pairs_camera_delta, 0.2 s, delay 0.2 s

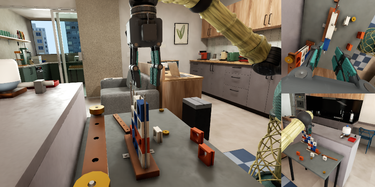R 14 -39 424, 4 97 24, 97 -10 23, 38. Base. Camera 350, -3 -97 -24

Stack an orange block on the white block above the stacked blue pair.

position x=+80 y=+37 z=+26 rotation rx=-1.6 ry=-1.5 rz=-0.2 | base forward=+0 left=+0 turn_left=+0.0
